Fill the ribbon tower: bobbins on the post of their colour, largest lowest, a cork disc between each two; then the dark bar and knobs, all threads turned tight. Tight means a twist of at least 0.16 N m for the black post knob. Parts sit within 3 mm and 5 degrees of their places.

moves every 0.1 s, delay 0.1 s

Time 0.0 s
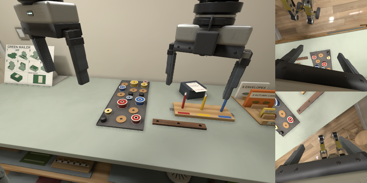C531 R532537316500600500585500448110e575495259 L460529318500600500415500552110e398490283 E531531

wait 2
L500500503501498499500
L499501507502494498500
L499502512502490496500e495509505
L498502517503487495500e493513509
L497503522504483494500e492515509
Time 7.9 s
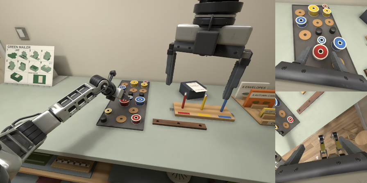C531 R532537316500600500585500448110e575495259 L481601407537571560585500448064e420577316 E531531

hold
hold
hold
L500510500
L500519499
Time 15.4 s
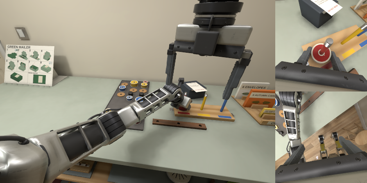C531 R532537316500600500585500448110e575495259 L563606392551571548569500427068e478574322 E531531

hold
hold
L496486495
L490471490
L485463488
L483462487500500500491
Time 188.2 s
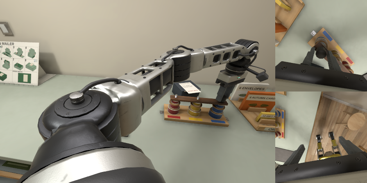C532 R581521267500600500536500407110e576489198 L595585367500600500419500441040e527536342 E569533

L500500500500445500500
L500500500500445500500
L500500500500445500500
L500500500500444500500
L500499500500444500500
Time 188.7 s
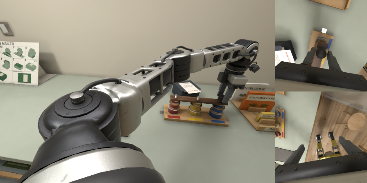C532 R581521267500600500536500407110e576489198 L595585367500600500510500401040e527536342 E569533

L500499500501445500500
L500500500501445500500
L500501500500445500500
L500500500500445500500
L501500500500445500500
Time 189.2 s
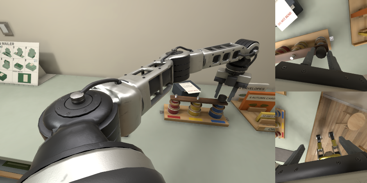C532 R581521267500600500536500407110e576489198 L595585368500600500591500459040e527536342 E569533

L501500500500445500500
L500500500500444500500
L500500500500444500500
L500500500500445500500
L500500500500445500500
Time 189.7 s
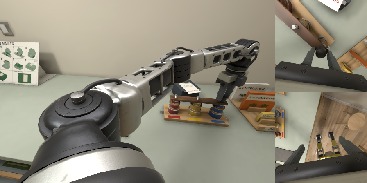C532 R581521267500600500536500407110e576489198 L595584368500600500581500558040e528537342 E569533

L500500500500445500500
L500500500500445500500
L500500500500448500483
L500500500500468500500
L499500500500493500500
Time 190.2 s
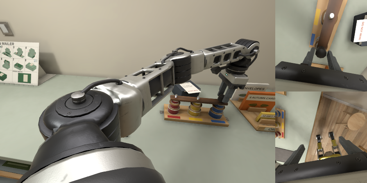C532 R581521267500600500536500407110e576489198 L595584368500600500498500600031e528537342 E569533

L499500500500522500500
L500500500500544500500
L500500500500553500500
L500500501500555500500
L500500501500556500500
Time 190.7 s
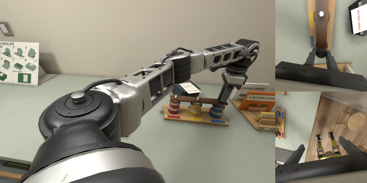C532 R581521267500600500536500407110e576489198 L595584367500600500555500583031e528537342 E569533

L500500501500555500500
L500500501500555500500
L500500501500555500500
L500500501500555500500
L500500502500556500500
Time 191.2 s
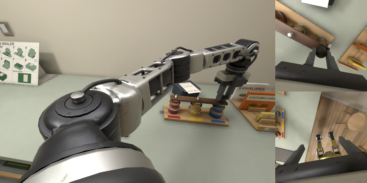C532 R581521267500600500536500407110e576489198 L595585367500600500600500494031e527537343 E569533

L501500502500556500500
L501500501500555500500
L501500501500555500500
L501500501500555500500
L501500501500555499500
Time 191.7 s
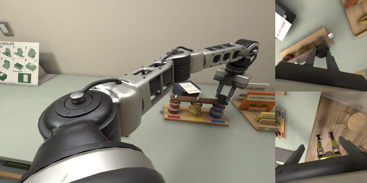C532 R581521267500600500536500407110e576489198 L595585367499600500545500411031e528536342 E569533

L502500501500556499500
L502500501500556500500
L502500500500555499500
L502500500500555499500
L502500500500556500500
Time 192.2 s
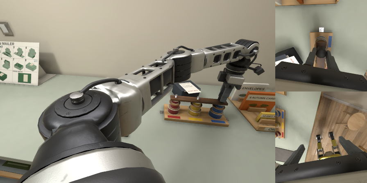C532 R581521267500600500536500407110e576489198 L595585368500600500446500416031e528536342 E569533

L501500500500556500500
L501500500499555499500
L501500499499555500500
L501500499500556500500
L501500499500556500500
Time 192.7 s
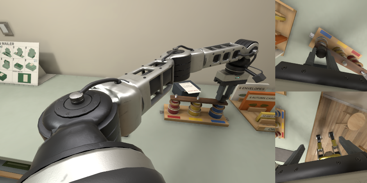C532 R581521267500600500536500407110e576489198 L595585368500600500400500504031e528535342 E569533

L500500499500555500500
L500500499500555500500
L500500500500552500500
L500500500500533500500
hold
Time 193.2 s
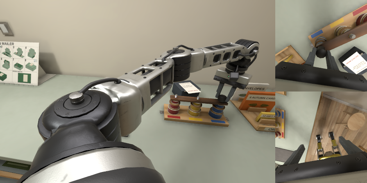C532 R581521267500600500536500407110e576489198 L595585368500600500448500585031e527535342 E569533

hold
hold
L500500500500500500510
L500500500500496500508
L500500500500476500500
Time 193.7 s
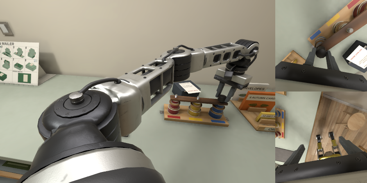C532 R581521267500600500536500407110e576489198 L595585368500600500450500586041e528535342 E569533

L500500500500456500500
L500500500500447500500
L500500500500445500500
L500500500500445500500
L500500500500445500500
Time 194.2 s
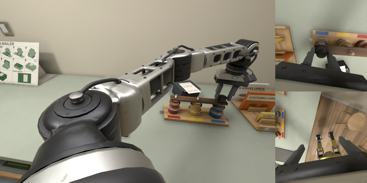C532 R581521267500600500536500407110e576489198 L595585368500600500401500510039e528535342 E569533

L500500500500444500500
L500500500500444500500
L500500500500445500500
L500500500500445500500
L500500500500445500500
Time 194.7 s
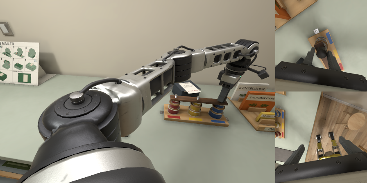C532 R581521267500600500536500407110e576489198 L595585368500600500442500419039e528536342 E569533

L500500500500445500500
L500500500500445500500
L500500500501445500500
L500500500501444500500
L500500500500444500500
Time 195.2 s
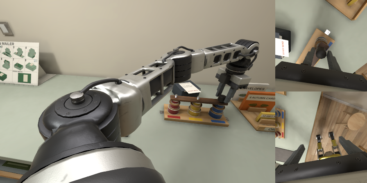C532 R581521267500600500536500407110e576489198 L595585368500600500541500409039e528536342 E569533

L500500500500445500500
L500500500500445500500
L500500500500445500500
L500500500500445500500
L500500499500445500500
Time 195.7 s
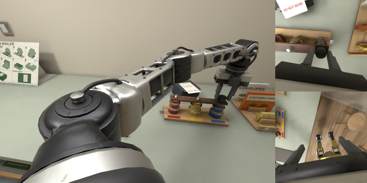C532 R581521267500600500536500407110e576489198 L595585368500600500599500489039e528537342 E569533

L500500499500444500500
L500500500500444500500
L500500501500445500500
L500500500500445500500
L500500500500445500500
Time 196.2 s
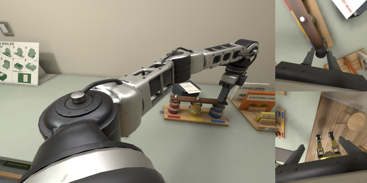C532 R581521267500600500536500407110e576489198 L595585368500600500560500580039e528537342 E569533

L499500500500445500500
L500500500500448500484
L500500500500468500500
L500500500500493501500
L500500500500522500500
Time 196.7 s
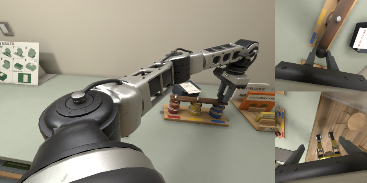C532 R581521267500600500536500407110e576489198 L595585368500600500496500600031e528537342 E569533

L500500500500544500500
L500500500500553500500
L500500501500555500500
L500500501500556500500
L500500501500555500500
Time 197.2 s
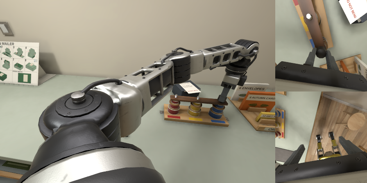C532 R581521267500600500536500407110e576489198 L595585367500600500578500562031e528537342 E569533

L500500501500555500500
L500500501500556500500
L500500501500555500500
L500500501500555500500
L501500501500555500500
